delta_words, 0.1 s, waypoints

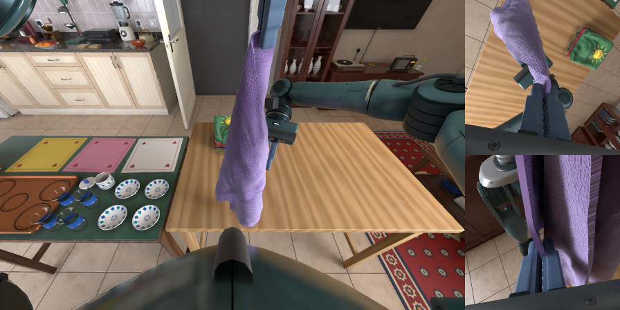R 87 335 297, -27 58 -77, -94 -1 33, 3. L 47 51 284, 1 94 33, -27 -32 91, 3. Base. Head 0 45. Camera 1429, 0 71 71, 100 0 0

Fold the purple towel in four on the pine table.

R right 1 up 4 cw 3 close 3 L left 3 away 1 ccw 3 tipright 1 close 3 B500500500 E500504
